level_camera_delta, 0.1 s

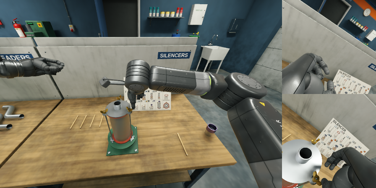R -36 310 366, -1 100 1, -9 -1 100, 28, tips 15 26 124, 24 70 126, 6 70 125, -10 41 65, -21 39 60. L -359 159 453, 85 34 40, 42 0 -91, 7, tips 18 -31 107, 18 -63 108, 7 -44 74, -10 -40 66, -22 -39 59. Base. Head -5 31. Camera 628, 0 56 83, 100 -1 0

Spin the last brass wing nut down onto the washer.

R484500484500500500502t499498501i500500500m500500500r500500499l500500500 L499500500500500500501t500500500i501500500m500500500r500500500l500500500 B500500500 E500500
